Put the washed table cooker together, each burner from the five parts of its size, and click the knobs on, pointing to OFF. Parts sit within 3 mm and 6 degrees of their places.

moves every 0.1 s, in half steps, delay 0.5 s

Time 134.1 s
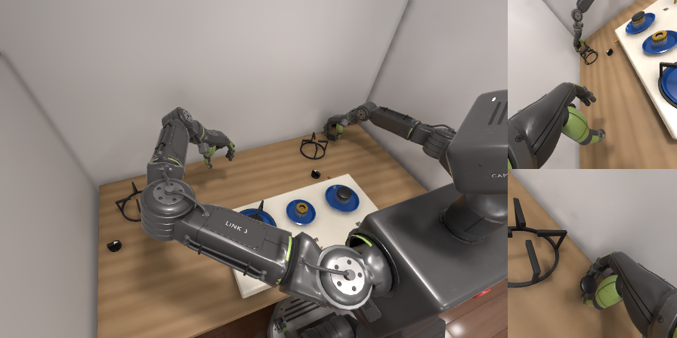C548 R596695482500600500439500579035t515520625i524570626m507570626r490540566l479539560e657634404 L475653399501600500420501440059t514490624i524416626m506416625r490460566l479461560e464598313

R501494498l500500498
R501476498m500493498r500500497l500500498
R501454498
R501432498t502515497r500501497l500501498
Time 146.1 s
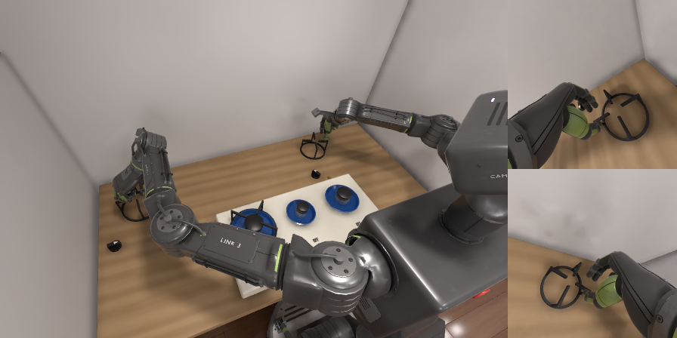C548 R579674459500600499501501600026t515526624i524567626m506567625r490540566l478539560e652624407 L407671373501600502588498547026t515474624i524433625m506433625r490460566l478461560e464620314

hold
L504496499500498500500
L504494499
hold
hold
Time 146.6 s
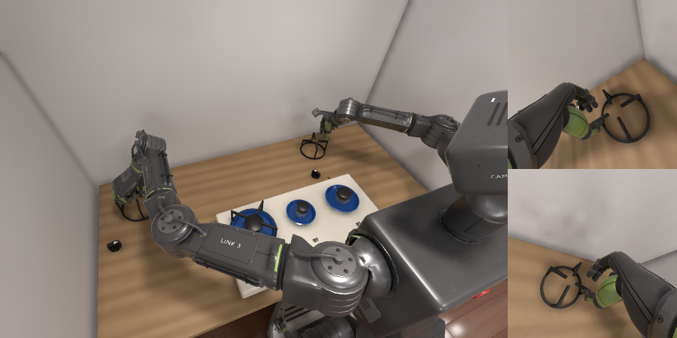C548 R579674459500600499501501600026t515526624i524567626m506567625r490540566l478539560e652624407 L406673373501600502589498546026t515474624i524433625m506433625r490460566l478461560e464621314

hold
L503510495500502502500e499496502
L503524495e500504502
L501530496
L504530499
L504520499
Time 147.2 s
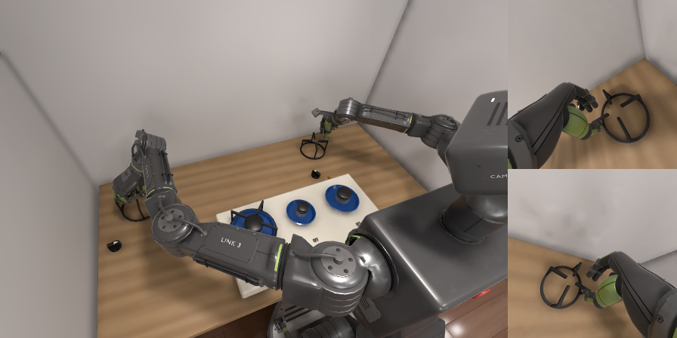C548 R579674459500600499501501600026t515526624i524567626m506567625r490540566l478539560e652624407 L407672373501600502588498547026t515474624i524433625m506433625r490460566l478461560e464621315

L504510499
hold
hold
Lt500495500i500504501m500505500
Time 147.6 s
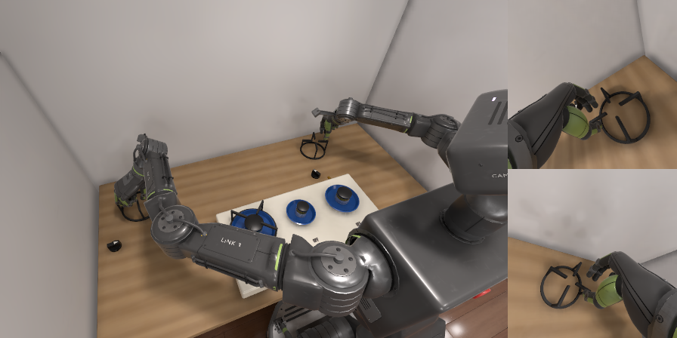C548 R579674459500600499501501600026t515526624i524567626m506567625r490540566l478539560e652624407 L406677373500600502589499546026t515474624i524433625m506433625r490460566l478461560e464622314

L501498498
Lt500495500i500505500m500505500
Lt500495500i500507500m500505500
L504496499t500495500i500507500m500505500
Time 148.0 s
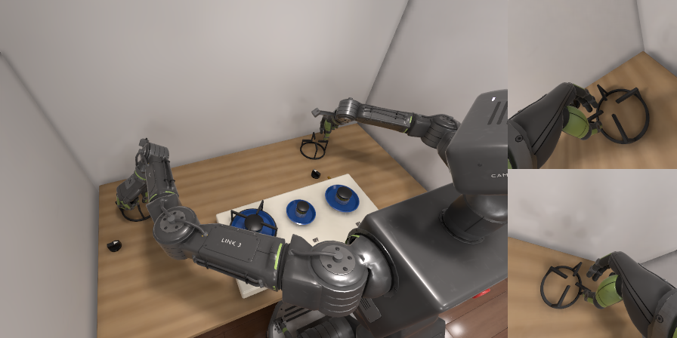C548 R579674459500600499501501600026t515526624i524567626m506567625r490540566l478539560e652624407 L406681373500600502589499546026t515474624i524433625m506433625r490460566l478461560e464624314

Lt500495500i500506500m500506500
Lt500495500i500507500m500506500
Lt500495500i500507500m500506500
Lt500495500m500501499
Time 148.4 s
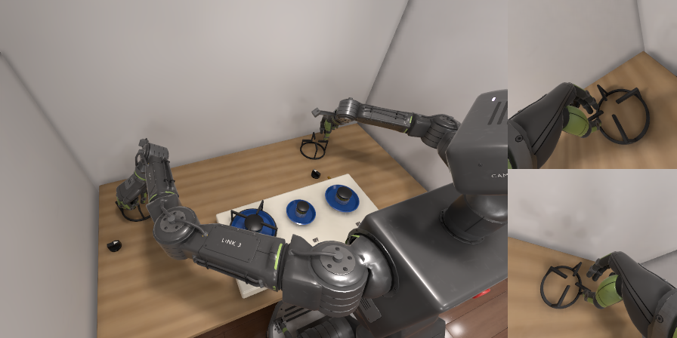C548 R579674459500600499501501600026t515526624i524567626m506567625r490540566l478539560e652624407 L406681373500600502589499546017t515469624i524437626m506438626r490460566l478461560e464624314

Lt502482493i497510495m499508495r500499498l501499499
Lt504465482i495517491m499516490r500500497l501500497
Lt507454470i493524486m498522486r500500497
Lt507456471r500500497l501500497
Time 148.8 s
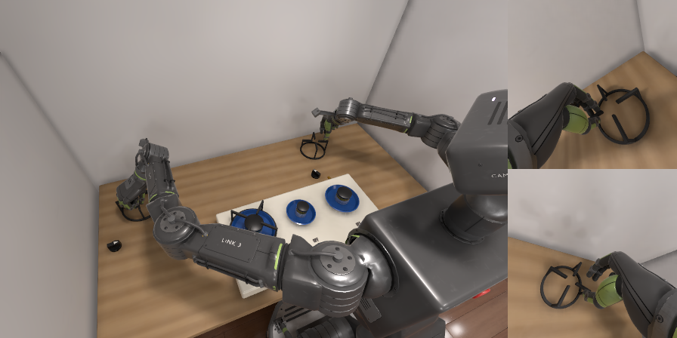C548 R579674459500600499501501600026t515526624i524567626m506567625r490540566l478539560e652624407 L406681373500600502589499546004t515464625i524445626m506445626r490460566l478461560e464624314

Lt507456471i491524487m500523486r500500497l501500497
Li493525486m498523486r500500497
Lr500500497l500500498
hold
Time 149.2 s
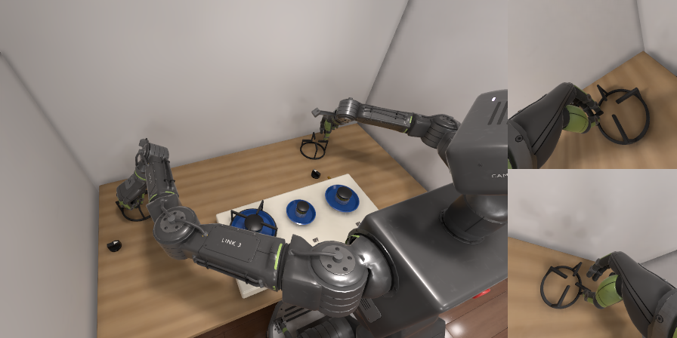C548 R579674459500600499501501600026t515526624i524567626m506567625r490540566l478539560e652624407 L406681373500600502589499546000t515461624i526447626m504446625r490460564l479461558e464624314

Lr500499497l500499498
hold
hold
L509482502r499499499l500499499
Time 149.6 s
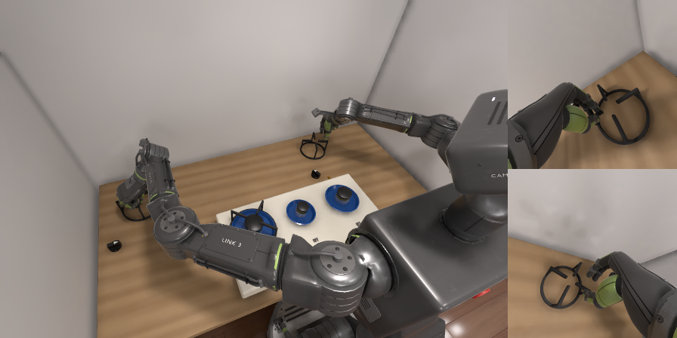C548 R579674459500600499501501600026t515526624i524567626m506567625r490540566l478539560e652624407 L406681373500600502589499546000t515461624i524446626m506446625r490460561l480461555e464624314

L518468506500504500500
L540462519500512502500
L562462528500522502500r500499499l500499499
L578462533502530501500
L581462528502534501500
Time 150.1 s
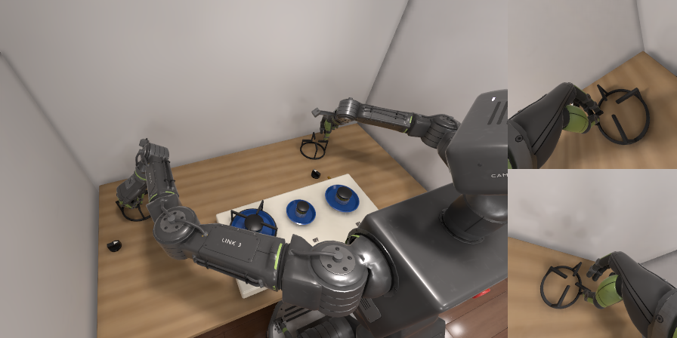C548 R579674459500600499501501600026t515526624i524567626m506567625r490540566l478539560e652624407 L406681373500600502589499546000t515461624i524446626m506446625r491459558l479460552e464624314

L584466525502538500500r500499499
L584468523500538500500e494486485
L585468521500538500500
L587468520502538500500
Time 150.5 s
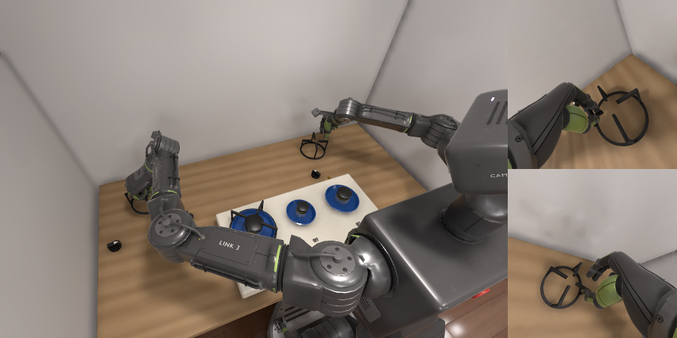C548 R579674459500600499501501600026t515526624i524567626m506567625r490540566l478539560e652624407 L416674378499600502593500536000t515461624i524446626m506447625r490458557l478459551e463622312

L589470518502538500500
L586470517502536501500
L586470515502538500500
L588472514502538500500e498490499
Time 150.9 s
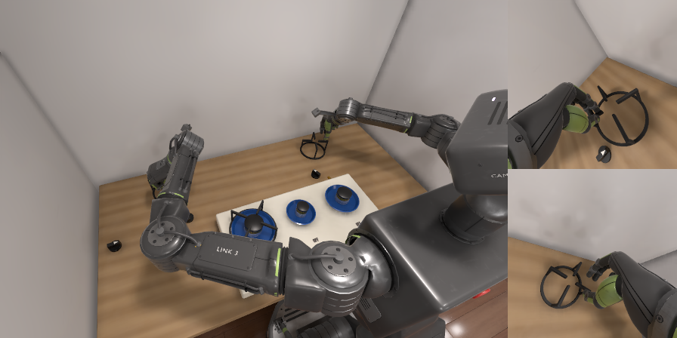C548 R579674459500600499501501600026t515526624i524567626m506567625r490540566l478539560e652624407 L431668382499600503599501512000t515461624i524446626m506447625r490458556l478458551e461620306

L589472512502538500500e499486502
L589474510502538500500
L589472512502538500500
L589476510501538498500m498522487
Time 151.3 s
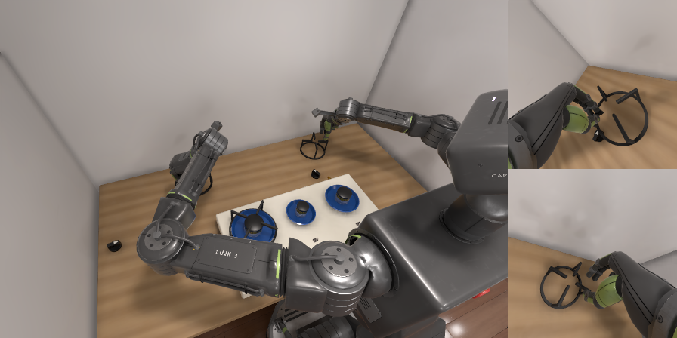C548 R579674459500600499501501600026t515526624i524567626m506567625r490540566l478539560e652624407 L452661387499600504598502481000t515461624i524446626m506447625r490458556l478458551e461619304

L589476510501536498500
L590476507502538500500
L590478505502538500500
L590478505503536497500
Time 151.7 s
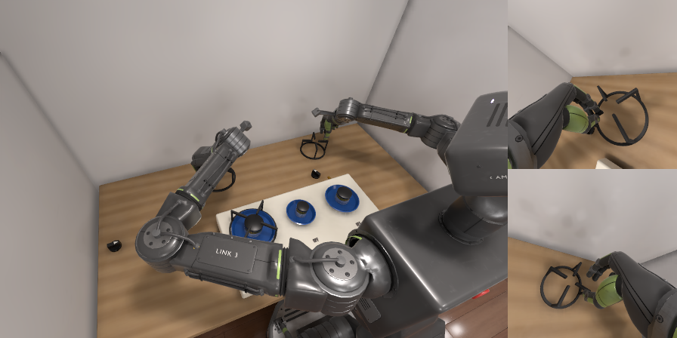C548 R579674459500600499501501600026t515526624i524567626m506567625r490540566l478539560e652625407 L470656389500600505589503454000t515461624i524446626m506447625r490458556l478458551e461616304

L590480505501536498500e506492527
L589480503502538500500e509490531
L589480503501538498500e512492534
L591484501501538498500e510498533
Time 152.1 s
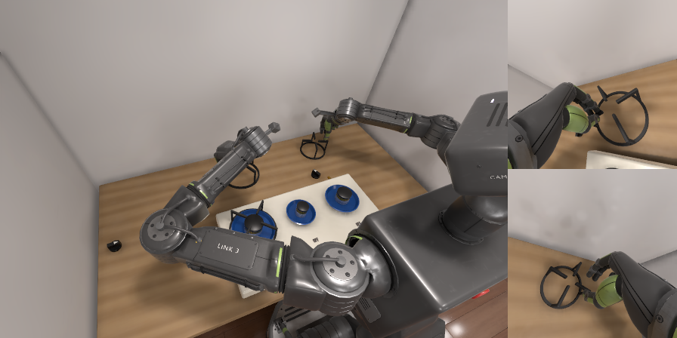C548 R579674460500600499501501600026t515526624i524567626m506567625r490540566l478539560e652625407 L487653391501600506574503433000t515460624i524446626m506447625r490458556l478458551e462616308

L590484499501538498500
L590488497501538498500
L590486499501538498500
L590490497501536498500
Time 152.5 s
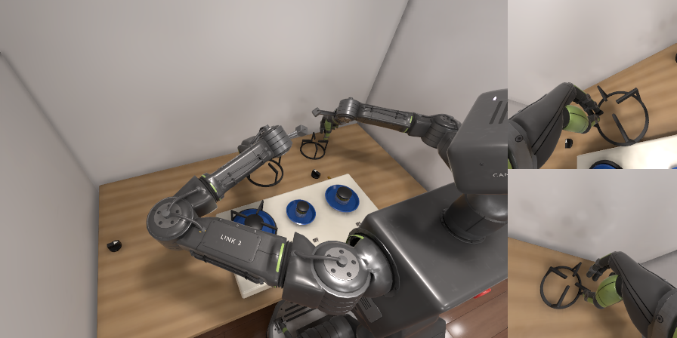C548 R579674460500600500501500600026t515526624i524567626m506567625r490540566l478539560e652624407 L506649392503600506553504415000t515460624i524446626m506447625r490458556l478458551e463615315

L589492495501536498500
L591494493501538498500
L590498491501538498500e526502541
L589502487501538498500e530502540
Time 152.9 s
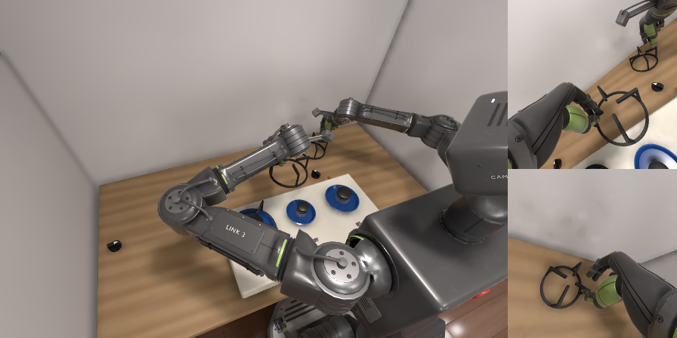C548 R579674459500600499501501600026t515526624i524567626m506567625r490540566l478539560e652625407 L526646393506600506527504404000t515460624i524446626m506447625r490458556l478458551e467614323

L588506483501538496500e534506539
L586512482501536496500
L579520479500530498500
L569524478500522498500
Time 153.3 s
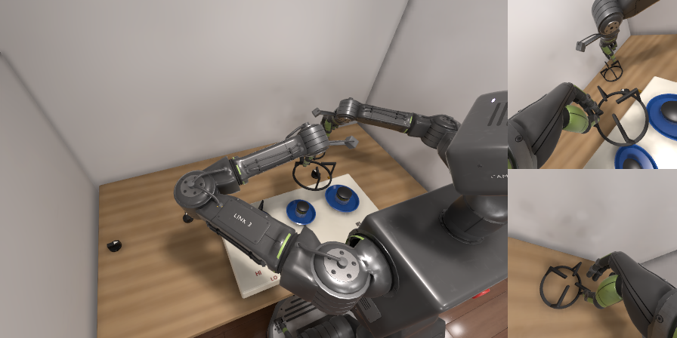C548 R579674460500600499501501600026t515526624i524567626m506567625r490540566l478539560e652625407 L548645392508600504496505400000t515460624i524446626m506447625r490458556l478458551e473615333

L545532481500512498500
L522538487
L506534492
L501526496
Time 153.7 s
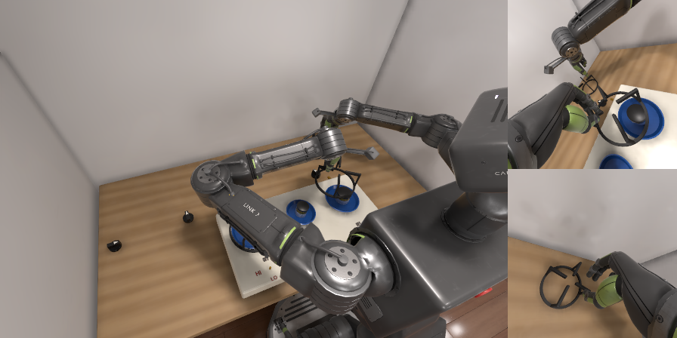C548 R579675460500600499501501600026t515526624i524567626m506567625r490540566l478539560e652624407 L564647389510599502472505404000t515460624i524446626m506447625r490458556l478458551e480616342

L498514499
hold
L500498498t506457472
hold
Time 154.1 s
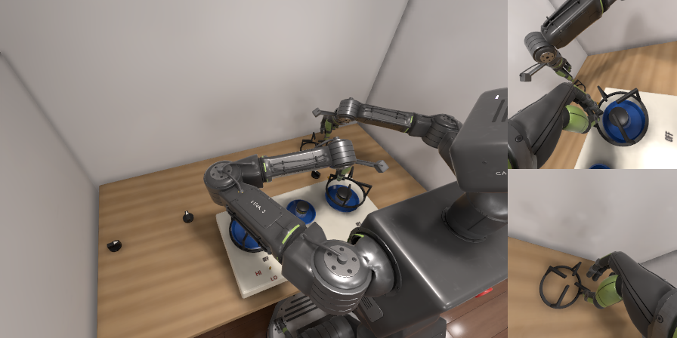C548 R579674460500600499501501600026t515526624i524567626m506567625r490540566l478539560e652624407 L575656385511599501462505408000t515460624i524446626m506447625r490458556l478458551e485621347

hold
hold
hold
L499496496
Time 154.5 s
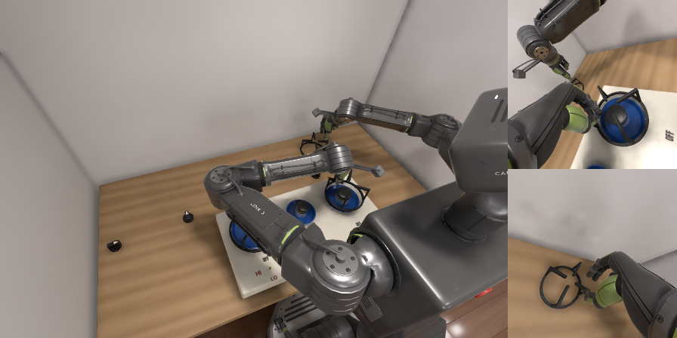C548 R579674460500600499501501600026t515526624i524567626m506567625r490540566l478539560e652624407 L575659385511599501462505408000t515460624i524446626m506447625r490458556l478458551e485624346

L497498495
hold
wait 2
L500500498502506500500
L497506497505510503500
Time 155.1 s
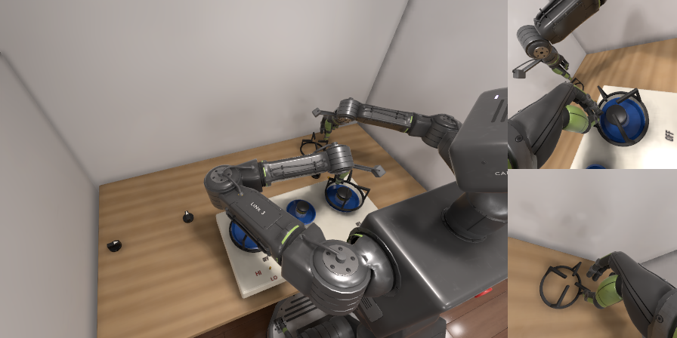C548 R579674460500600499501501600026t515526624i524567626m506567625r490540566l478539560e652624407 L575659385511599501462505408000t515460624i524446626m506447625r490458556l478458551e485624346

L497520497
L499530496
L500526498
L500514498
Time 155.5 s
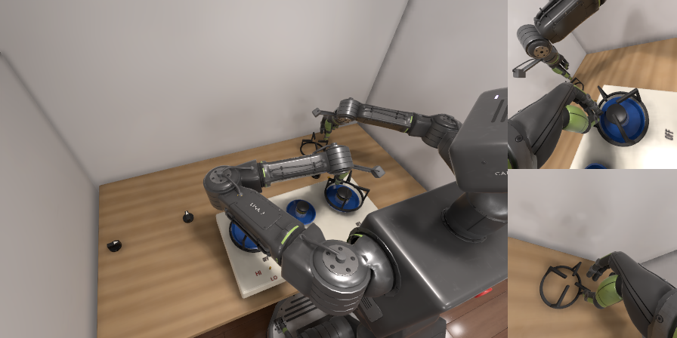C548 R579674460500600499501501600026t515526624i524567626m506567625r490540566l478539560e652624407 L575659385511599501461505408000t515460624i524446626m506447625r490458556l478458551e485624346

L501504498
hold
hold
hold
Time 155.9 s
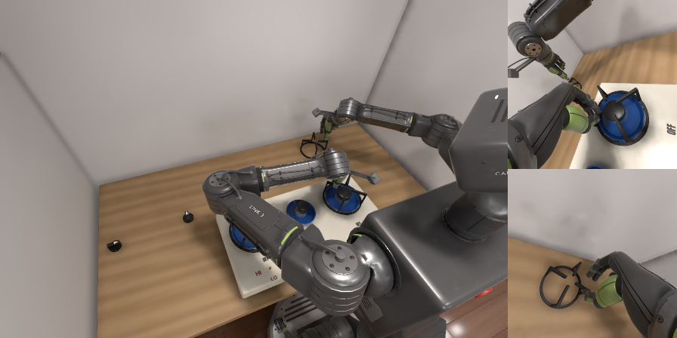C548 R579674460500600499501501600026t515526624i524567626m506567625r490540566l478539560e652624407 L574664385509600502458506410000t515460624i524446626m506447625r490458556l478458551e484627344

R497510497 L500500498t502476489i497513494m499511494
R497524497500502500500 Lt499500500i500501500m500501500
R497532497 Lt500502500i500498500m500498500
R500528498 Lt500504500i500496500m500496500
R500520498 Lt500509500i500489500m500490500r500501502l500501501
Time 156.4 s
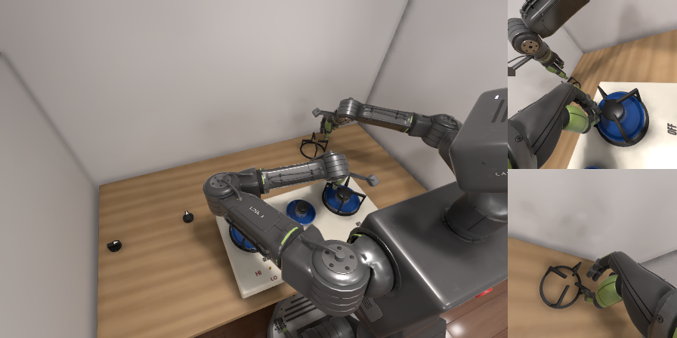C548 R579674460500600499501501600026t515526624i524567626m506567625r490540566l478539560e652624407 L574666385509600503458506410000t515460624i524446626m506447625r490458556l478458551e485628344

R501512498 Lt500509500i500490499m500490500r500503503l501503503
Lt500506500i500494499m500494500r500502506l500502505
Lt500501500r500501504
Rt500506500i500494500m500495500 Li500501500r500500503l500500502
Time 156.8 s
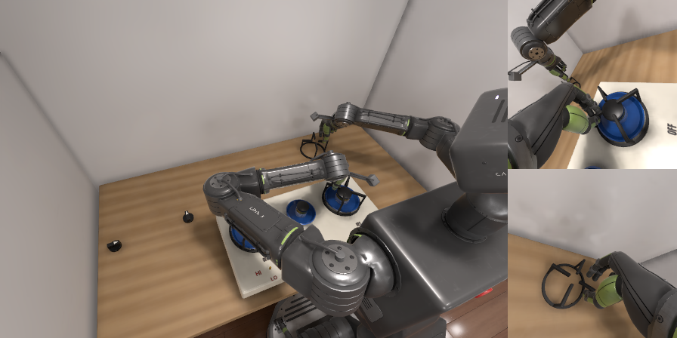C548 R579680459500600499502501600026t515526624i524567626m506567625r490540566l478539560e651626407 L574666385510600503458506410004t515463624i524444626m506445625r490458556l478458551e485628344

R500498498 Lr500500502l501500502
Ri500493500m500495500 Lr500500502
Rt500505500i500493500m500495500 Lr500500502
Rt500504500i500493500m500495500 Lr500500502l500500502
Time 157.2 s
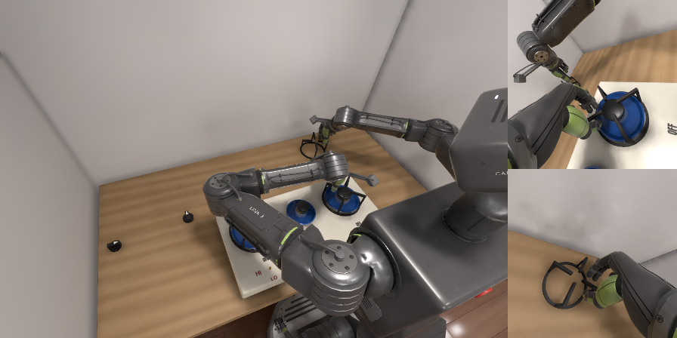C548 R579682459500600499502501600026t515526624i524567626m506567625r490540566l478539560e651628406 L574666385510600502458506410022t515472624i524435625m506435625r490460560l478461555e484628344

Rt500504500i500493499m500495500 Lr500500502
Rt500505500i500493499m500495500 Lr500500502l500500502
Rt500505500i500498499m500495500
Rt500500499m500495500
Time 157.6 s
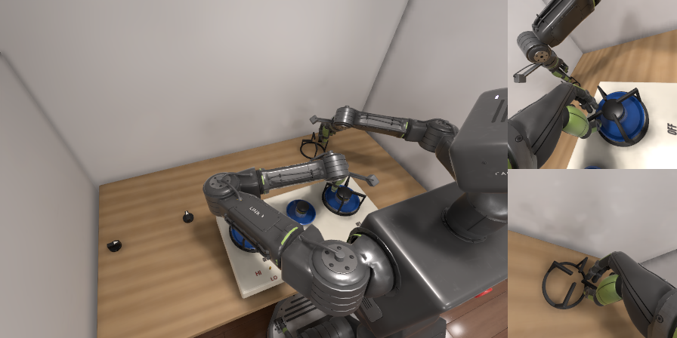C548 R579682459500600499502501600015t515532624i524561626m506562625r490540566l478539560e651628406 L574666385510600502458506410020t515471624i524436625m506436625r490460563l479461557e484628344

Rt501510497i498493498m500496498l501500499 L499498496
Rt503528488i496484494m499488493r500500497l501500498
Rt506543475i494477489m498482487l501500497
Rt507546470i493475486m498480486r500500497
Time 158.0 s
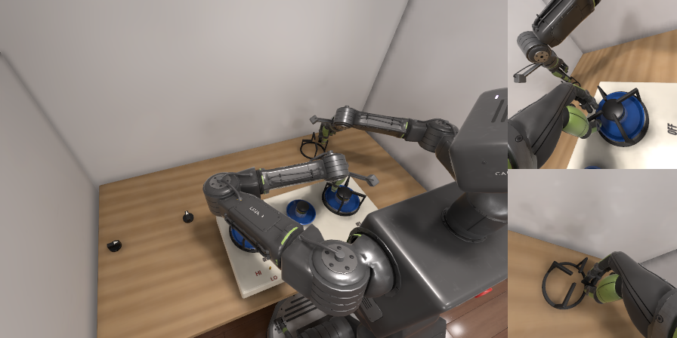C548 R579682459500600499502501600004t515536625i524554626m506556626r490540566l478539560e651628406 L574666385510600502458506410020t515471624i524436625m506436625r490460566l479461559e484628344

Ri492474486m498479486r500500497l501500497
Rt507545471r500500497
Rr500500497l500500498
Rr500500497l500500498
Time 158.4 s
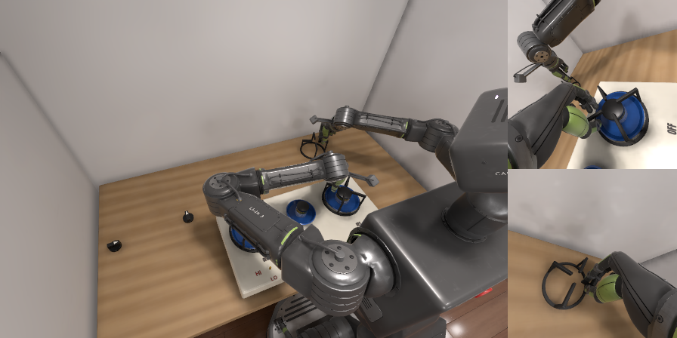C548 R579682459500600499502501600000t515538624i524553626m506553625r490540565l479539559e651628406 L574666385510600502458506410020t515471624i524436625m506436625r490460566l479461559e484628344

hold
Rr500501497l500501498
hold
hold
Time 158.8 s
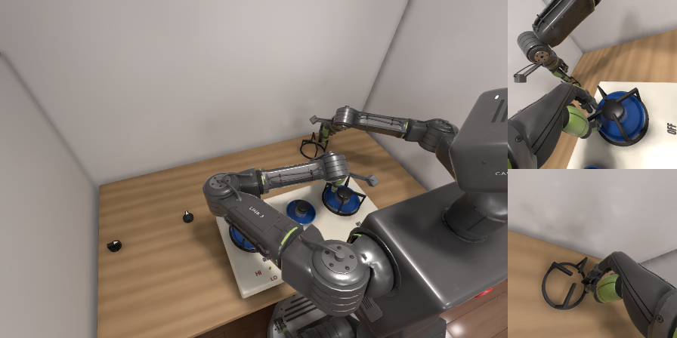C548 R579683459500600499502501600000t515538624i524552626m506553625r490540561l479539555e651628406 L574666385510600502458506410020t515471624i524436625m506436625r490460566l479461559e484628344

Rr500501499l500501498
hold
R497496497
Rt508545471r499501499
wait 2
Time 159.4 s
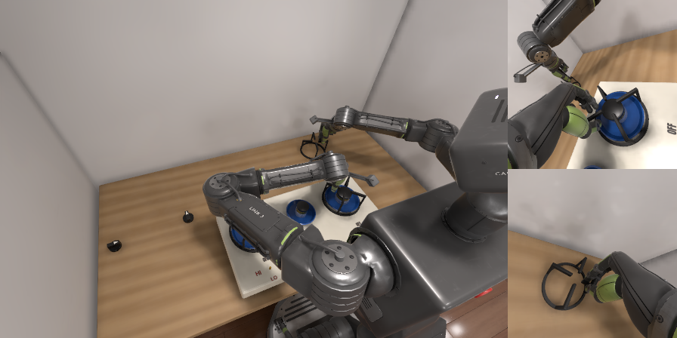C548 R579683459500600499502501600000t515538624i524552626m506553625r490541558l479540553e651628406 L574666385510600502458506410020t515471624i524436625m506436625r490460566l479461559e484628344

L500478498e499480506
L496462499
L476462502500494500500
L454472505500486500500t500506500i500494500m500494500
L435480503500476502500t500515500i500484500m500485500
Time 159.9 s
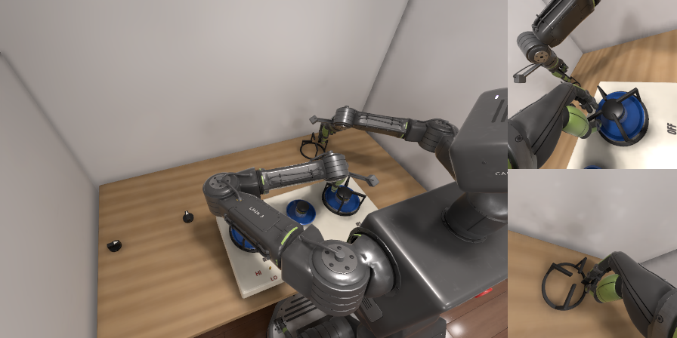C548 R579682459500600499502501600000t515538624i524552626m506553625r490542556l478541551e651628406 L574666385510600502458506410020t515471624i524436625m506436625r490460566l479461559e484628344

L426484501500468502500
R499498496 L421488498500462500500t500510500
L421492496498460500500
R499496496 L421494494499460502500m500499500e472486461
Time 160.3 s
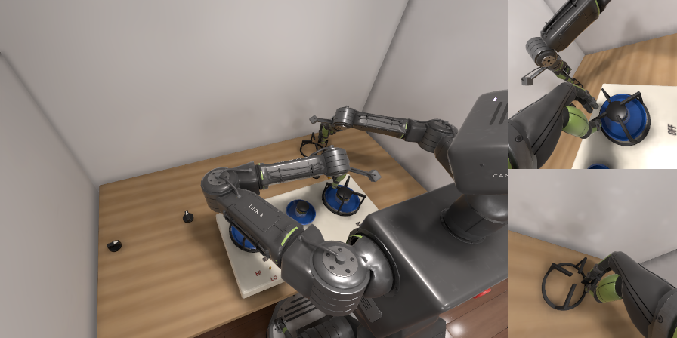C548 R578682459500600499502501600000t515538624i524552626m506553625r490542556l478541551e651628406 L573661385510600502458506409020t515471624i524436625m506436625r490460566l479461559e483624344

R499490496 L420496492499460502500
R498470490500496502500 L422498490499460502500
R495450479500492502500 L421500488499460502500
R485436456502484501500 L423500487499460502500
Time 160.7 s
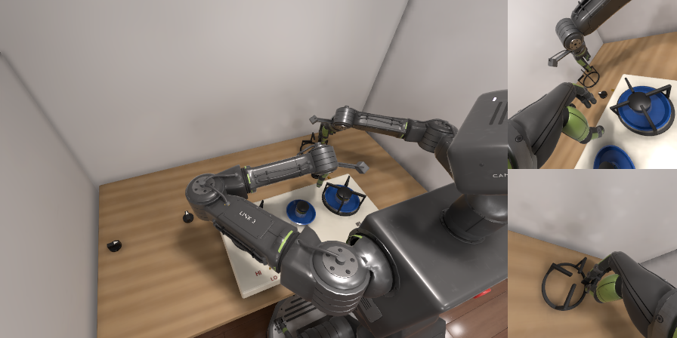C548 R578682459500600499502501600000t515538624i524552626m506553625r490542556l478541551e651628406 L557657387508600505481506402049t515485624i524421625m506421625r490460566l479461559e476622336

R476428432502474501500 L423500486499460502500
R471426414500468502500e517468502 L423502486499460502500
R470432407500464502500 L423504486500460502500
R467440403499462502500 L423506486500460500500e486494460
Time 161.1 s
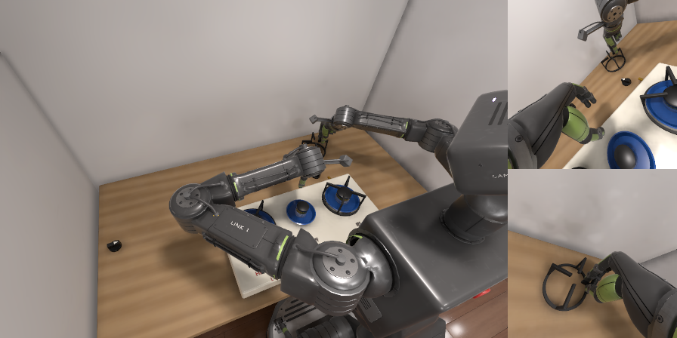C548 R578680458500600499501501600000t515538624i524552626m506553625r490542556l478541551e651628406 L539657386506600506511505401051t515486624i524420625m506420625r490460566l479461559e469620326

R464444402499462504500 L422506484498460500500
R464446400499464504500 L422506484498460500500
R463450398499462504500m498480488r500501499 L424506481498458500500
R465456395499462502500 L424506481499460502500
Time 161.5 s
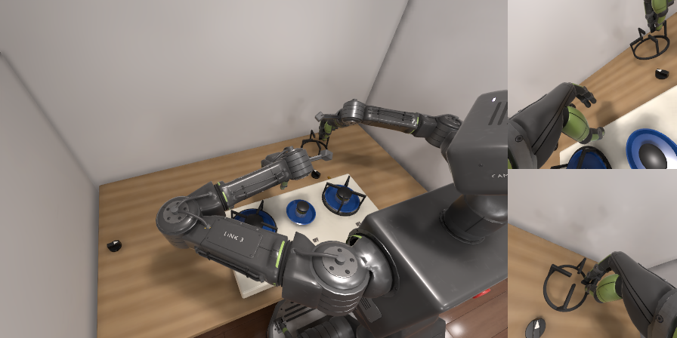C548 R574668448499600501487499599000t515538624i524552626m506553625r490542556l478541551e655622407 L524657384504600506536504407051t515486624i524420625m506420625r490460566l479461559e465620317

R464458393499462502500e473480506 L424508481499460502500
R462464394499462504500e466484506 L424510481498460500500
R462470394499462504500e456490504 L426508481498460500500
R463482396497464505500e456494504 L425508479498460500500
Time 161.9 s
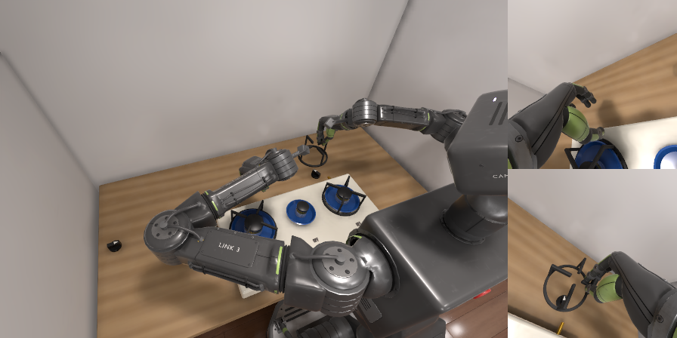C548 R566654425496600500458498591000t515538624i524552626m506553625r490542556l478541551e655618407 L505659380502600506565503424051t515486624i524420625m506420625r490460566l479461559e462619308

R466494399497464503500 L425510479498460500500
R470510410499466502500 L425510479498460500500e498496482
R476526425499468502500 L427510478500460500500e498492484
R484546448497478503500 L427510478500460500500
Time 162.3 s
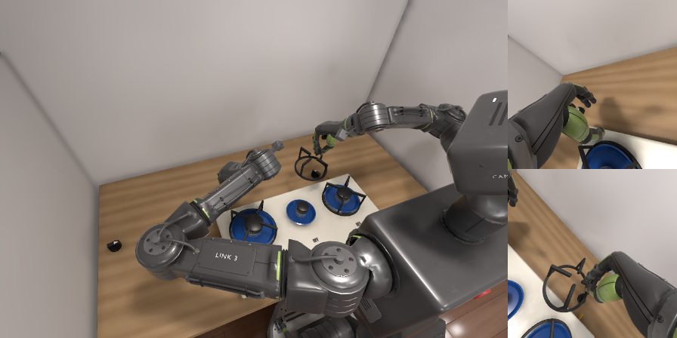C548 R557646402494600499434497575000t515539624i524552626m507553625r490543556l478541551e649614408 L488661377500600505585502447051t515486624i524420625m506420625r490460566l479461559e460619301

R493558469497486503500 L429512478498460500500
R499554486 L429510478498460500500
R503544495500498500500 L428512476498460500500
R503526497 L428512474500460500500
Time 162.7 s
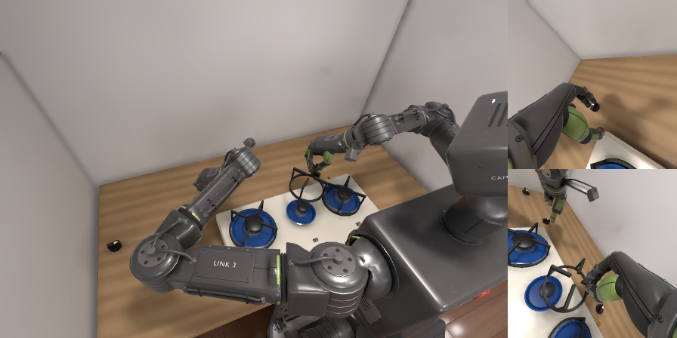C548 R549645381493600496416496555000t515539624i524552626m507553625r490543556l478541551e638614409 L471664372500600503597501475051t515486624i524420625m506420625r490460566l479461559e460619296

R503512497t509545471m498479486 L428512472500460500500
R502504500 L428512472500462500500
L428512472500466500500
R504498499 L425514470500476500500
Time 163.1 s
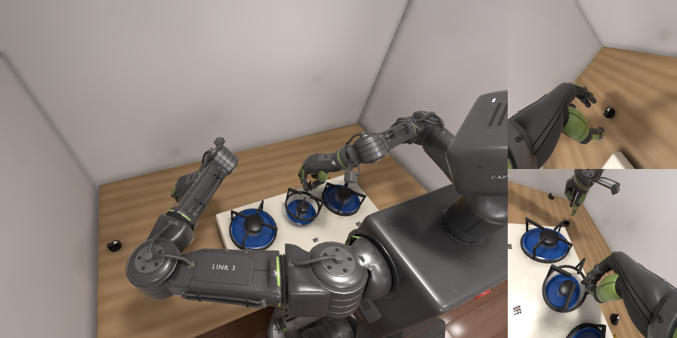C548 R546656373492600494410496544000t515539624i524552626m507554625r490543556l478541551e636622408 L454667368500600502600500505051t515486624i524420625m506420625r490460566l479461559e459619294

L420516468500486500500e500498490
L413520461e499494486
L405522455500498502500
L404524451
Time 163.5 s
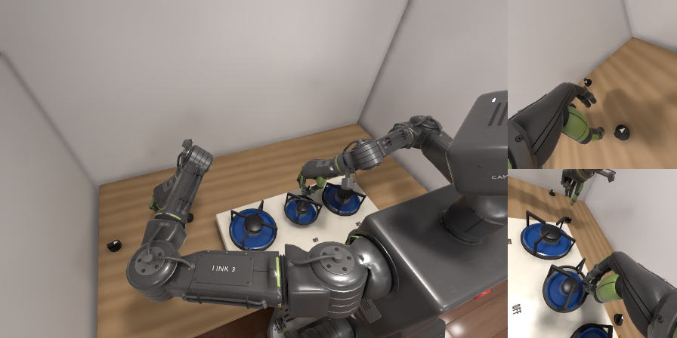C548 R546661373493600494410496544000t515539624i524552626m506553625r490543556l478541551e636625408 L438670363500600502594499534051t515486624i524420625m506420625r490460566l479461559e460620293

L407524448
L421522451
L438520457
L460514468
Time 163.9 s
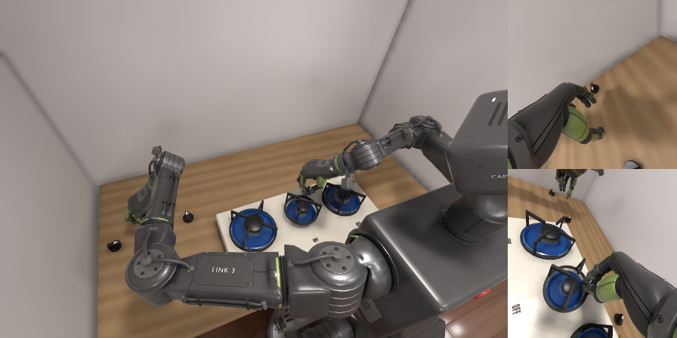C548 R546661373493600494410496544000t515539624i524552626m506553625r490543556l478541551e636625408 L423674357501600501589498546051t515486624i524420625m506420625r490460566l479461559e459620291

Ri492474485m499480487 L479506480
L491500490
L499498494
hold
